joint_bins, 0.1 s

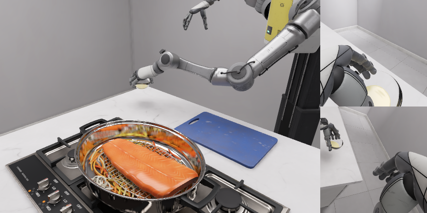R joints 93 79 -73 130 -107 76 -104, 499 -203 374, 0 0 -100, 100 0 0, 104, tips 9 -10 133, 25 112 135, 7 113 135, -11 113 131. L joints 44 16 -40 72 19 -46 81, 817 19 121, 19 -61 -77, -96 -29 -1, 90, tips 9 9 133, 25 -97 135, 6 -96 136, -12 -90 131. Torso joints 919. Camera 746 1274 578, -2 -90 -44, -100 2 1

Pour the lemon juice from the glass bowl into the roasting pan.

128 128 128 128 128 128 128 255 128 128 128 128 128 128 128 128 128 128 128 128 124 136 132 138 131 124 126 183 128 128 128 128 128 128 128 128 128 128 128 128 128
